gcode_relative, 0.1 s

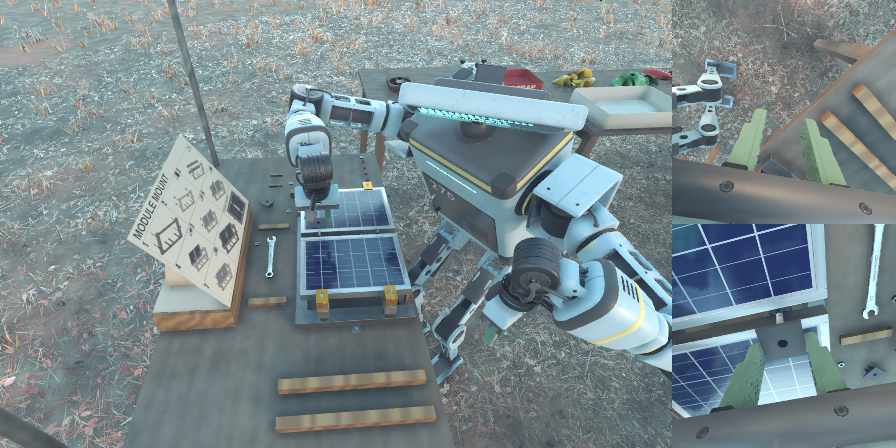R 465 -181 966, -11 -19 -98, 87 -50 0, 39. L 364 332 988, 1 0 -100, 100 1 1, 34. Base. Camera 840 460 1643, -41 -60 -69, -82 57 0

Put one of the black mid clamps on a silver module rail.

T1 G91 G1 X0.1 Y0.3 Z-0.3 A0.1 B0.1 C0.1 S0.0
